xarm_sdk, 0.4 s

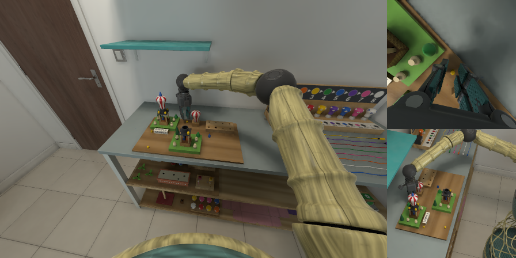R 904 69 64, 0 0 -100, 38 -92 0, 25. Camera 136 1 555, 78 1 -62, 1 -100 0
arm.set_servo_cartesian([903.9, 68.9, 63.8, -179.9, 0.1, 22.5])
arm.set_gripper_position(189)

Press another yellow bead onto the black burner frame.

arm.set_servo_cartesian([903.3, 69.3, 57.3, -179.9, 0.1, 15.4])
